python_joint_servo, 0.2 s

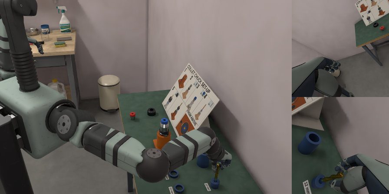R joints 146 91 29 88 49 8 -80, 454 -566 105, -1 1 -100, 96 -28 -1, 21, tips 12 22 105, 20 56 105, 6 55 106, -8 34 56. L joints 167 -8 -85 124 -66 -32 -32, 304 418 373, 0 0 -100, -100 0 0, 81, tips 13 10 103, 18 -89 104, 3 -89 105, -11 -90 102. Torso joints 815. Base. Camera -332 -832 895, 67 54 -51, 63 -77 1
right.servo_j([2.555, 1.595, 0.509, 1.527, 0.862, 0.147, -1.395])
right.gripper.move(0.021)
right.move_thumb(0.012, 0.022, 0.105)
right.move_index(0.020, 0.056, 0.105)
right.move_middle(0.006, 0.055, 0.106)
right.move_ring(-0.008, 0.034, 0.056)
left.servo_j([2.907, -0.132, -1.478, 2.170, -1.152, -0.558, -0.555])
left.gripper.move(0.081)
left.move_thumb(0.013, 0.010, 0.103)
left.move_index(0.018, -0.089, 0.104)
left.move_middle(0.003, -0.089, 0.105)
left.move_ring(-0.011, -0.090, 0.102)
torso.move(0.815)
base.move(0.000, 0.000, 0.000)

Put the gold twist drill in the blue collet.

right.servo_j([2.541, 1.592, 0.493, 1.527, 0.830, 0.145, -1.391])
right.gripper.move(0.012)
right.move_thumb(0.012, 0.027, 0.105)
right.move_index(0.020, 0.051, 0.105)
right.move_middle(0.006, 0.049, 0.106)
right.move_ring(-0.008, 0.034, 0.055)
left.servo_j([2.907, -0.131, -1.478, 2.170, -1.152, -0.558, -0.556])
